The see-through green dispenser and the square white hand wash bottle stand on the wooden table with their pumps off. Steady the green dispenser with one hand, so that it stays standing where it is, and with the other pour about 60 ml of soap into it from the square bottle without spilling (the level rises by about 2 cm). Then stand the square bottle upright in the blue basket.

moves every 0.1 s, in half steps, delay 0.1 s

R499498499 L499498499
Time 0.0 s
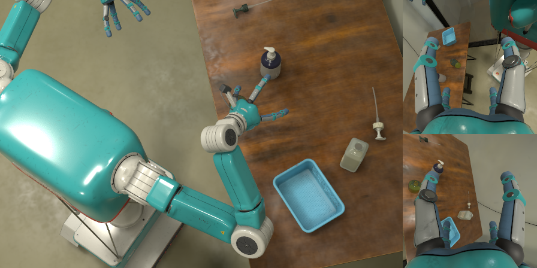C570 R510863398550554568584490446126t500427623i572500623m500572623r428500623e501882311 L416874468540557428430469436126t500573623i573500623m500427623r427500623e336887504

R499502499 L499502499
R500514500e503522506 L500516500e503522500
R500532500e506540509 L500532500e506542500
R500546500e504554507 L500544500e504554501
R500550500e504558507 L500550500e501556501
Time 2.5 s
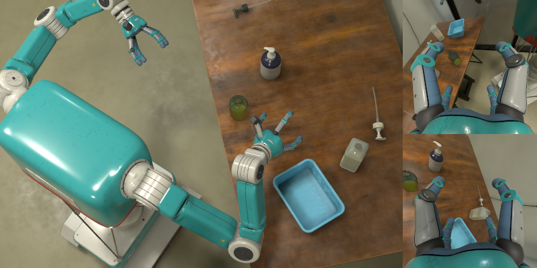C570 R527902390547552572580511441104t500439625i557500626m500556626r443500626e497933315 L430914462558545432445460427113t500564623i563500623m500437623r437500623e338928502

R573566466517510520500i511500497m500511497r489500497 L558574471482470495500t500497501i494500501m500506501r506500501
R573566466517508520500t500497499 L558574471482470495500t500487500i481500500m500519500r519500500
R573566466518508519500 L557572470482470495500t500507498i512500498m500488498r488500498
R573566466518510519500e476540515 L557572470480470497500
R573564466518510519500e484532518 L558574471480470497500
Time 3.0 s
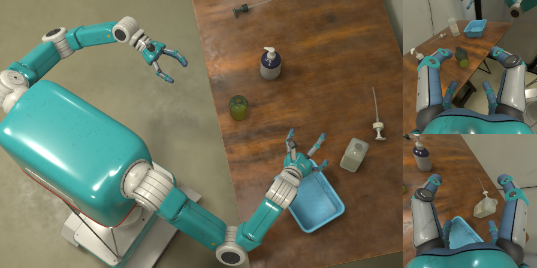C570 R547921381544548576570535438121t500432623i567500623m500567623r433500623e486949315 L447935454577532444465448422095t500557624i552500625m500448625r448500625e339945493

R573566466518510519500e491522517 L558576471483470497500
R571564467517510520500e497514517 L557572473483472497500
R567560469515510519500e504506518 L553568474483474497500
R561554471515508516500e508502517 L547560477484476498500
R548542475513506513500e510498516 L537548481487480498500
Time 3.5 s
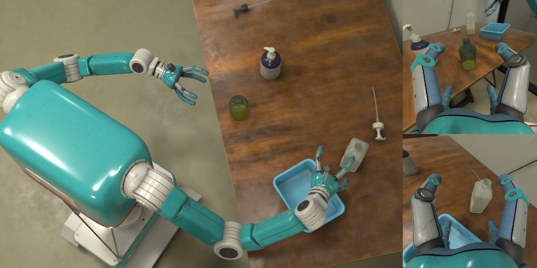C570 R567939372542543580556557440122t500432623i567500623m500567623r433500623e485955320 L463955447590521461483435426112t500563623i562500623m500438623r438500623e344961476

R537532481508506509500 L530536485490484498500
R526520486506504506500 L520524489496488499500
R517514492504502504500 L513516493497492500500
R509506494 L506506497
hold
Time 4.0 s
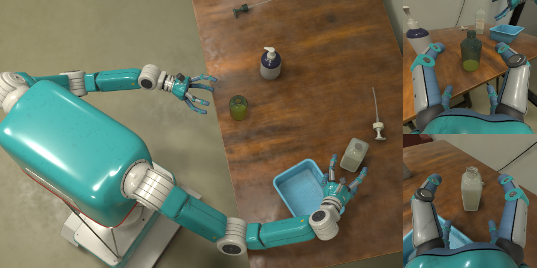C570 R575947368542540581550565442122t500432623i567500623m500567623r433500623e487954323 L470963444594518471491430429112t500563623i562500623m500438623r438500623e347967464

L499498499
hold
hold
hold
R499496499
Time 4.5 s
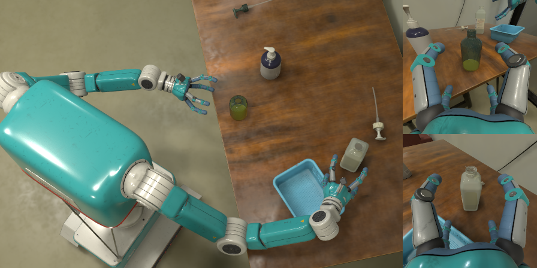C570 R575947368542540581550565442122t500432623i567500623m500567623r433500623e487954323 L470963444594518471491431429112t500563623i562500623m500438623r438500623e348967463

R499494499 L500494500
hold
hold
L499498499
hold
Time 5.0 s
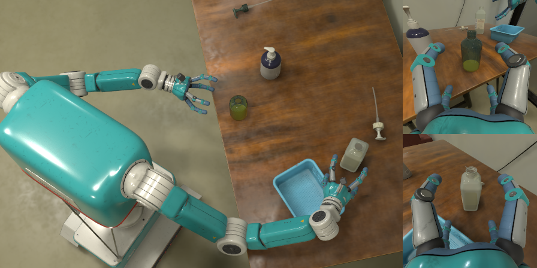C570 R575947368542540581550564442122t500432623i567500623m500567623r433500623e487954322 L470962444594518471491431429112t500563623i562500623m500438623r438500623e348967463

R501500501 L503498497
R504504507500502500500 L507500496
R508514514 L517502492
R515524524 L529506486
R522534537 L544510480499500499500
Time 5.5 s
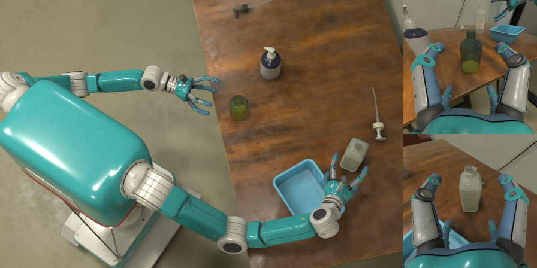C570 R577949371543541581549564442122t500432623i567500623m500567623r433500623e487954324 L472963443594518471491431429112t500563623i562500623m500438623r438500623e349967463

R526544547500502503500 L556512477
R527546551 L558510477500498500500
R527542549e513500545 L555508480
R522534540e512500541 L546506484
R518526533 L536504488
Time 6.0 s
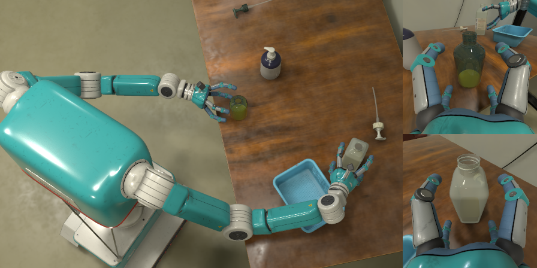C570 R584961384543541581548565441122t500432623i567500623m500567623r433500623e491954333 L487967437594517471491430429112t500563623i562500623m500438623r438500623e363960459

R512518524 L527502491
R507510516 L520500492e524472510
R504506507 L511500495
hold
hold
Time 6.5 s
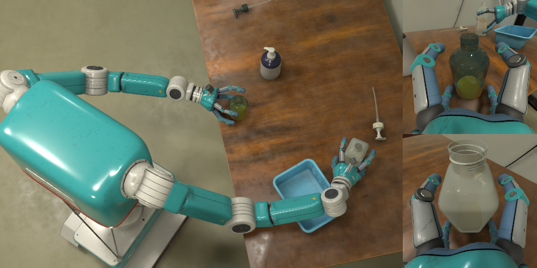C570 R587966389543541580548565441122t500432623i567500623m500567623r433500623e493953339 L493968436594517471491430429112t500563623i562500623m500438623r438500623e370953460

hold
hold
Rt500506500i496500500m500496500r504500500 Lt500494500i497500500m500503500r503500500
Ri495500500m500495500r505500500 Lt500493500i496500500m500504500r504500500
Rt500505500 Li496500500m500504500r504500500
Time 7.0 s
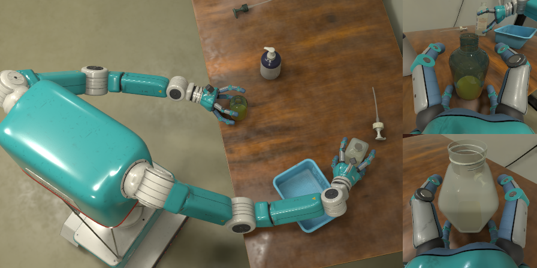C570 R587966389543541580548565441117t500435623i565500623m500565623r435500623e493953339 L493968436594517471491430429107t500560623i561500623m500439623r439500623e370953460

Rt500502500i496500500m500496500r504500500 Li496500500m500504500r504500500
Rt500502500i496500500m500496500r504500500 Li496500500m500504500r504500500
Ri496500500m500496500r504500500 Lt500499500i495500500m500505500r505500500
Rt500502500i495500500m500495500r505500500 Lt500498500i495500500m500505500r505500500
Rt500503500i495500500m500495500r505500500 Lt500498500i495500500m500505500r505500500
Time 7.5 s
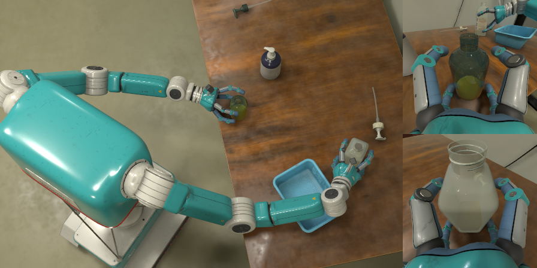C570 R587966389543541580548565441106t500440623i559500623m500559623r441500623e493953339 L493968436594517471491430429097t500555623i555500623m500445623r445500623e370953460

Rt500503500i495500500m500495500r505500500 Lt500497500i495500500m500505500r505500500
Rt500503500i495500500m500495500r505500500 Lt500497500i495500500m500505500r505500500
Rt500503500i495500500m500495500r505500500 Lt500497500i495500500m500505500r505500500
Rt500504500i495500500m500495500r505500500 Lt500497500i495500500m500501500r500500499
Rt500504500i495500500m500495500r505500500 Lt500496500i495500500m500499500r499500500
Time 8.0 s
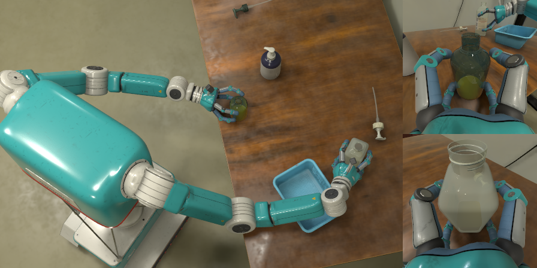C570 R587966389543541580548565441094t500444623i552500623m500552623r448500623e493953339 L493968436594517471491430429088t500551623i548500623m500450623r450500623e370953460

Rt500504500i495500500m500495500r505500500 Lt500496500i501500500m500499500
Rt500504500i495500500m500499500r499500500 Lt500501500i501500500
Rt500504500i499500500m500501500r499500500 Lt500496500i491500499m500509500r510500500
Rt500501500 Lt500490500i482500498m500518499r518500499
Rt500504500i492500500m500491500r510500500 Lt500485499i477500496m500523497r524500497
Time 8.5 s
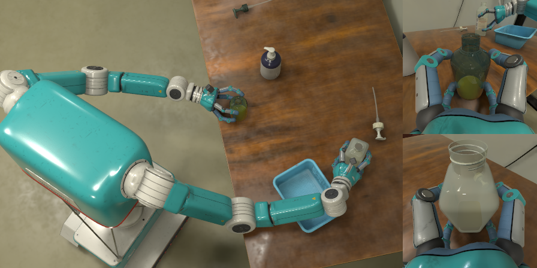C570 R587966389543541580548565441088t500449623i548500623m500550623r449500623e493953339 L493968436594517471491430429084t500549623i547500623m500452623r451500623e370953460

Rt500510499i483500498m500481498r518500498
Rt500515499i476500496m500476497r524500497
R500496500t500515499i478500496m500478497r522500497 Lt500487498
R500490500m500479497
R499478499
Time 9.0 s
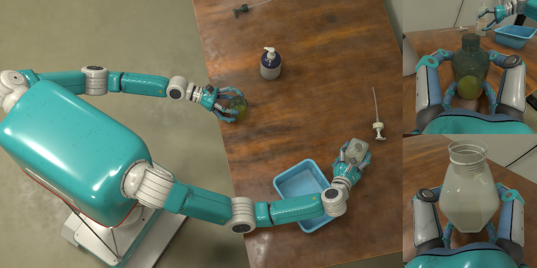C570 R587966389543541580548565441083t500451623i546500623m500547623r452500623e493953339 L493968436594517471491430429080t500547623i545500623m500454623r453500623e370953460

R496460501500500497500
R493446504499498496500
R479440515497492489500
R464440529495486483500e493508498
R451458539492482477500e484518504
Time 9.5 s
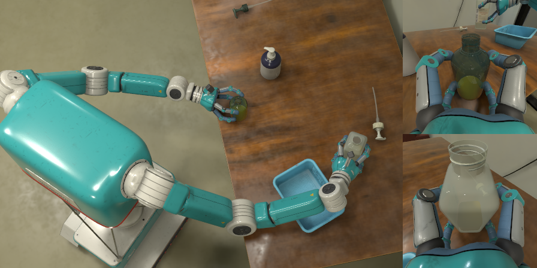C570 R583954391542540581554561442083t500451623i546500623m500547623r452500623e493952337 L493968436594517471491430429080t500547623i545500623m500454623r453500623e370953460

R447474546491480473500
R443488547491478473500
R444492546492478472500
R443494547492478472500e480522505
R444492549491478473500e483518508
